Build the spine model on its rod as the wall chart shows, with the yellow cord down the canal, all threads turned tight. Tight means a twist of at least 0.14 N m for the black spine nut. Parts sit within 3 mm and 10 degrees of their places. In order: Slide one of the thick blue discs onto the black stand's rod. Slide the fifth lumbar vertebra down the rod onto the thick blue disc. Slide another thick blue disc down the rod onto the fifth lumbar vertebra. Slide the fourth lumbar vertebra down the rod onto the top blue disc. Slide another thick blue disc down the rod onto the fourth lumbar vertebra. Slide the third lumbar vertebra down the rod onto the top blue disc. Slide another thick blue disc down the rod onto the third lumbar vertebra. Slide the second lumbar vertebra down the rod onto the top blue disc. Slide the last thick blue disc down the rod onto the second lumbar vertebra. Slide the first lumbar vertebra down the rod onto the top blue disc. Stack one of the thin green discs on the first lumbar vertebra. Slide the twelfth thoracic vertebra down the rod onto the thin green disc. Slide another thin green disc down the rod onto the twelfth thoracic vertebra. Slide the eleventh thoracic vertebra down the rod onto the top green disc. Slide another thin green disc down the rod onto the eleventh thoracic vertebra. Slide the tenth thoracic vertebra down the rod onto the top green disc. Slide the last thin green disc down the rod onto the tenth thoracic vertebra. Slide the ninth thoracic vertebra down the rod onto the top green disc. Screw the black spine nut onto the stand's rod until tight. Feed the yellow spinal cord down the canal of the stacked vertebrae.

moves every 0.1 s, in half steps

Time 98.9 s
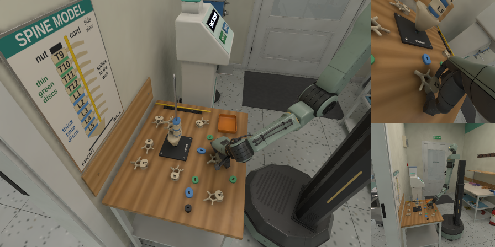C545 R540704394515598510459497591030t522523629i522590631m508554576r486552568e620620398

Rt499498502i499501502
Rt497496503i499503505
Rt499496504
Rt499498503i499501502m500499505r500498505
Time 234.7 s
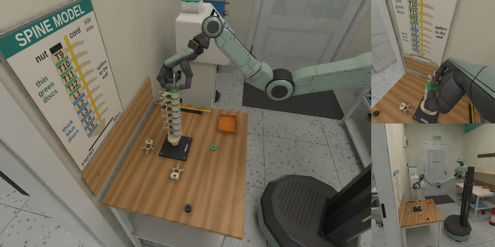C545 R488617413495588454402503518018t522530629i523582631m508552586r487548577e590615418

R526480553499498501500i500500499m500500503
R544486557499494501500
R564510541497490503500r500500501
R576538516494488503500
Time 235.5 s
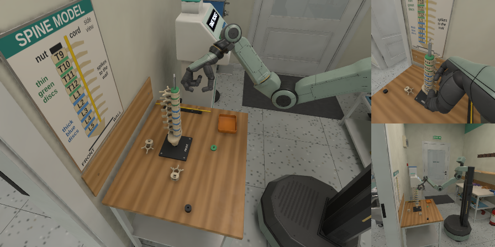C545 R512629421498586449400500503017t522531629i523582630m508552589r487549580e605635425

R550574469494484500500
R544566471496486498500
R533552477496490498500
R523536484497492500500
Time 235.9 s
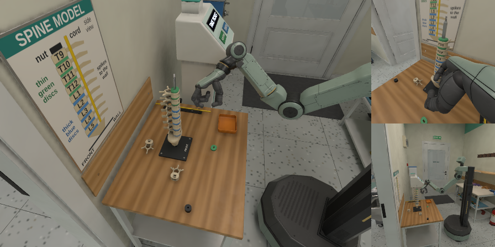C545 R522644414503585447400499494017t522531629i523582630m508552589r487549580e615646421

R511518492
hold
R500500500
hold
hold
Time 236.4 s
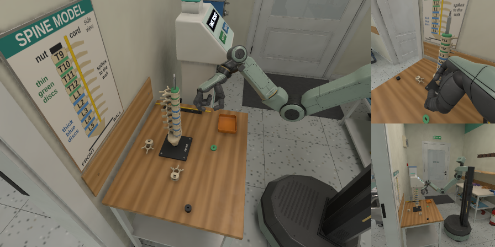C545 R524646413504584447400499492017t522531629i523582630m508552589r487549580e616648420

B506500500
B516500500
R497502503499500499500 B526500500
B536500500
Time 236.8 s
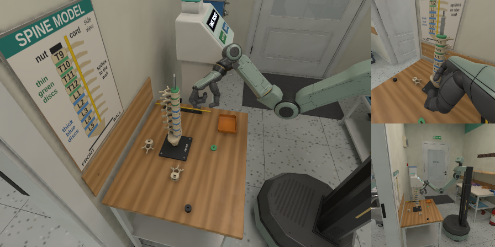C545 R517646418504584446400500492017t522531629i523582630m508552589r487549580e611648424

B544500500
B550500499
B554500499
B557500499
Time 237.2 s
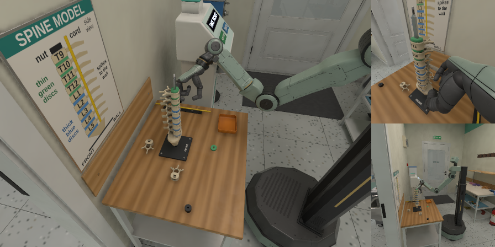C545 R499646432504584446400500492017t522531629i523582630m508552589r487549580e593648437

B556500499
B553500500
B548500500
B541500500
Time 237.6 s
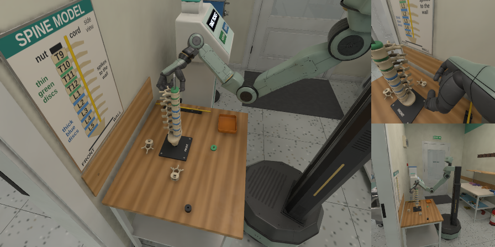C545 R480646447504584446400500492017t522531629i523582630m508552589r487549580e574648452

B533500499
B523500499
B512500500
hold
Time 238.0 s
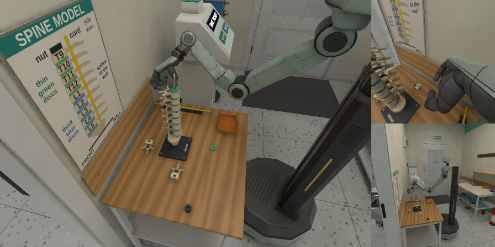C545 R473646452504584446400500492017t522531629i523582630m508552589r487549580e566648458

hold
hold
hold
hold
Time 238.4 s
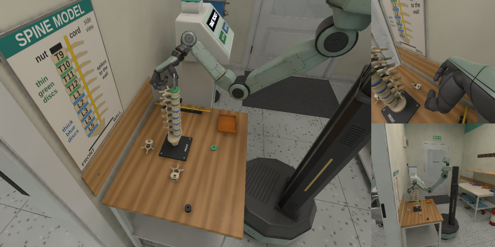C545 R473646452504584446400500492017t522531629i523582630m508552589r487549580e566648458

hold
hold
R490522487500498500500t500497500i499504500
R479546473499494501500t500493501i499507500
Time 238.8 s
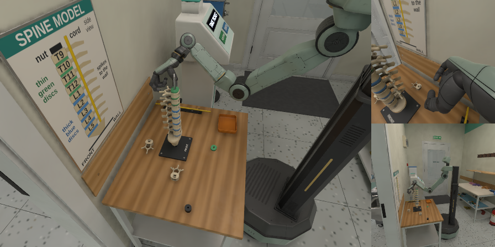C545 R472649450505584446400500491020t522529629i523584630m508552589r487549580e566648458

R471568461497492500500t500493501i499507500
R464578454496492501500t500495500
R464584451497492503500
R466586450497492503500
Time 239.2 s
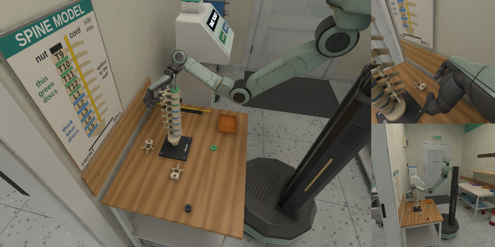C545 R465667439508583444401499484029t522523629i522589630m508552589r487549580e566649453

R466588450497492503500
R466586450499492501500
R467580451499492501500
R470572457498494504500
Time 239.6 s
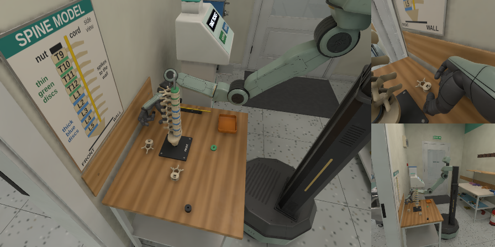C545 R457685428512581443403498476029t522523629i522589630m508552589r487549580e562647448

R477556467500496503500
R485540476500498503500
R490518487
hold
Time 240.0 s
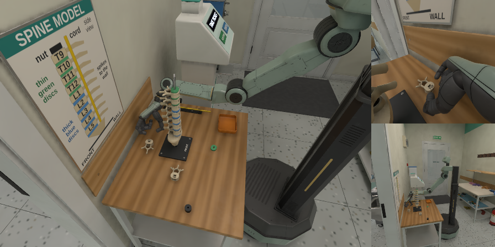C545 R454693424512581443403497475029t522523629i522589630m508552589r487549580e559645447

hold
R501502501
R499504499
R492512486
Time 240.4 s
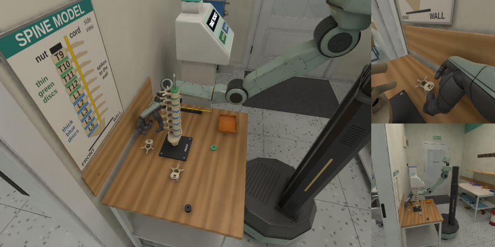C545 R454693423512581443403497475029t522523629i522589630m508552589r487549580e559645447

R486522471
R485534470
R486542474
R493540487
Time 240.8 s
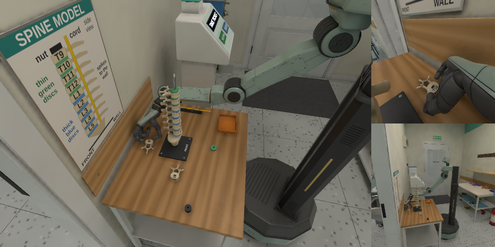C545 R451701417513581443403497475029t522523629i522589630m508552589r487549580e555642444

R497532497t500501500i500498500
R500516500t500504500i501495500
R500508500t500508500i501492500
Rt500505500i501495500
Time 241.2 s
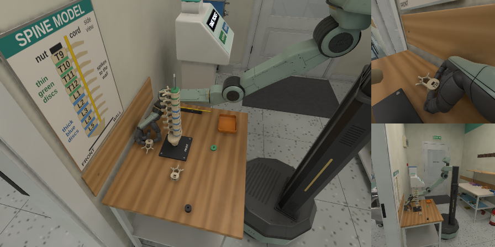C545 R451705417512581443403497475021t522528629i523584630m508552589r487549580e553640444

R500500500t500503500i500495500
Rt500499499i500499499
Rt500502498i500496498m500500497r500500497
Rt500506497i501494497m500500496r500500496
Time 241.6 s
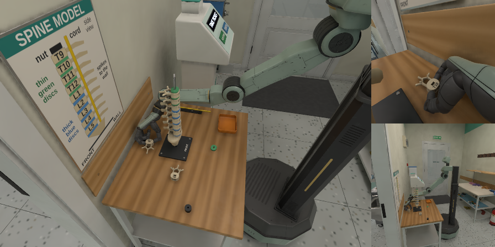C545 R451705417512581443403497475021t522528628i523582630m508552588r487549578e554640444

hold
Rt501507498i501492498m500500496r500500497
Rm500500496r500500497
R500498500m500500496r500500497
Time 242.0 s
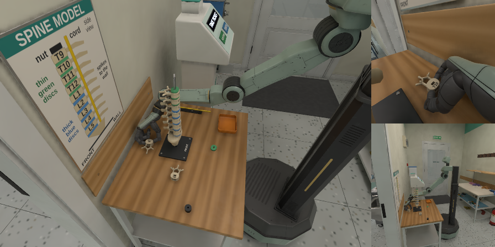C545 R451705417512581443403497475020t522529629i523582630m508553583r487549574e554640444

R500488500m500500496r500500497
R503476503m500500496r500501497
R508460514
R514446529m500500497r500501497
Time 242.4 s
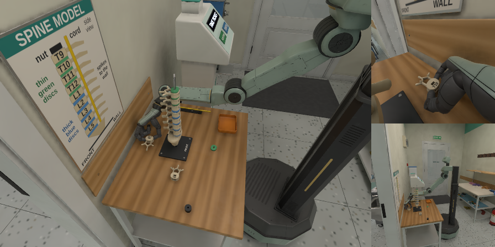C545 R452698420512581443403496475019t523529629i523582630m508553578r487550571e556643444

R523434547500502500500
R528426561499506499500m500501498r500501497
R528422564499514499500
R524422563499520499500
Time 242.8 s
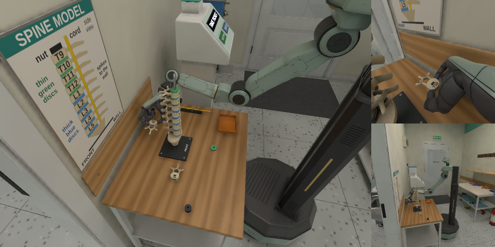C545 R458682433506582442401496484020t523529629i523582630m508553576r487551568e563649448

R520422561500528497500
R517422561500532497500
R516426557499534499500
R514432553499536499500
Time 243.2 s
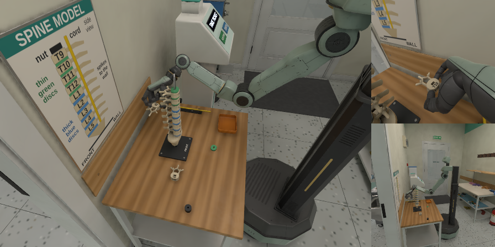C545 R461665446492581442400497509020t523529629i523582630m508554576r487551567e570653451

R512436550500536500500
R512438547500536500500
R513440546499536499500
R512442544499536499500
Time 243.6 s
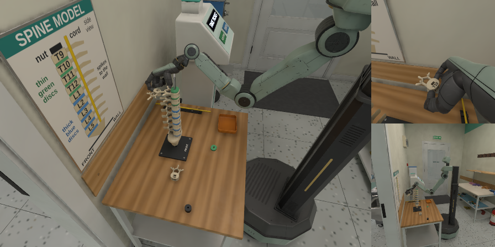C545 R463651456476581446407497537020t523529629i523582630m508554576r487551567e573655452

R510442543500538500500
R509442541500538500500
R511446537500534500500
R509450536500532500500
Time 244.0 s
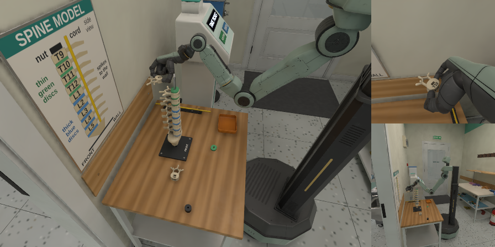C545 R465639465462581455421497561020t523529629i523582630m508554576r487551567e572655452

R508462528500526500500
R504472518500518500500
R501486510
R500496503501502499500
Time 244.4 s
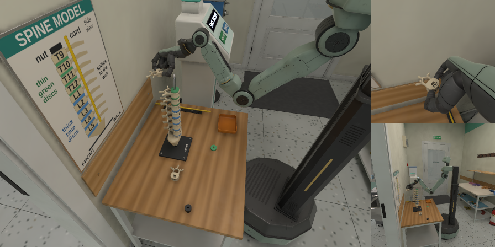C545 R466634469457581459428497570020t523529629i523582630m508554576r487551567e570653452

R500500503
hold
hold
hold
B498500500
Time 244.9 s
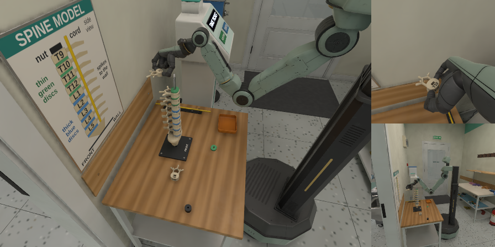C545 R466634469458581459428497570020t523529629i523582630m508554576r487551567e570653452

B491500500
B480500500
B469500500
B460500500
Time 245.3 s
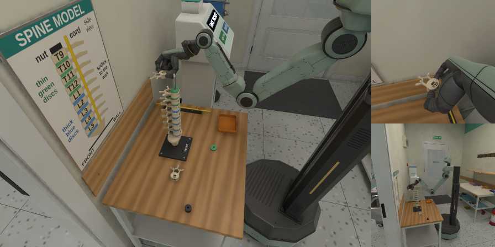C545 R472634465458581459428498570020t523529629i523582630m508554576r487551567e576653447

B453500500
B448500500
B445500500
B444500500
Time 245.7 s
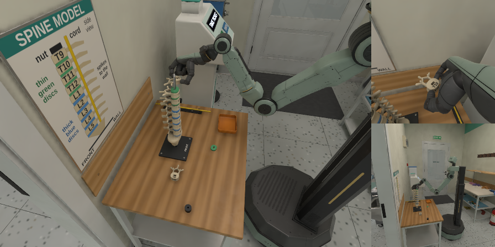C545 R491634451458581459428498570020t523529629i523582630m508554576r487551567e595653433

B445500500
B449500500
B455500500
B462500500
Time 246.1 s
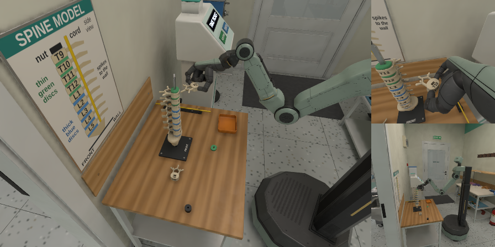C545 R509634437458581460428497570020t523529629i523582630m508554576r487551567e613653420

B472500499
B482500499
hold
hold
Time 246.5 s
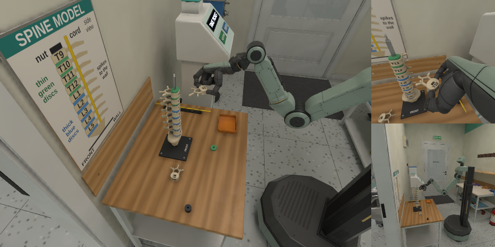C545 R517634432457581460429497570020t523529629i523582630m508554576r487551567e620653415

hold
hold
hold
R501498499
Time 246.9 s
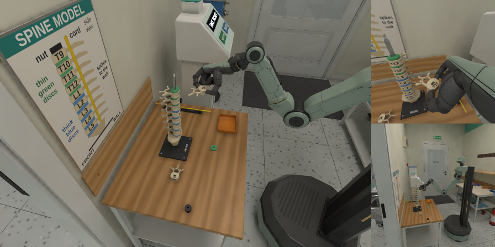C545 R516634432458581460428497570020t523529629i523582630m508554576r487551567e620653415

hold
hold
hold
hold
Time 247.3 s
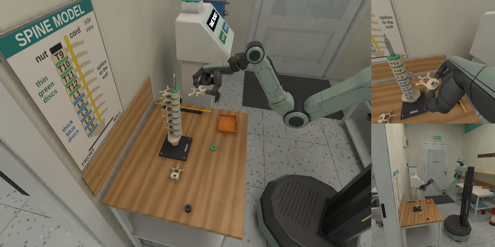C545 R516634432458581460428497570020t523529629i523582630m508554576r487551567e620653415

R489474500500510500500
R473446501500520500500
R462424498500530500500
R455414493500536500500
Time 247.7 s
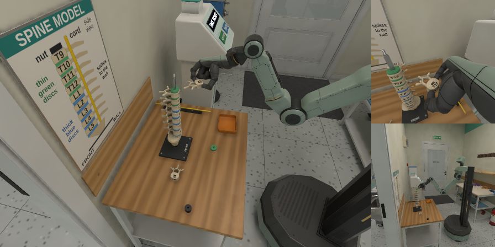C545 R511624433452581466439498579020t523529629i523582630m508554576r487551567e612647413

R451408486500538500500
R450410479500538500500
R450418465500538500500
R450428451501538501500
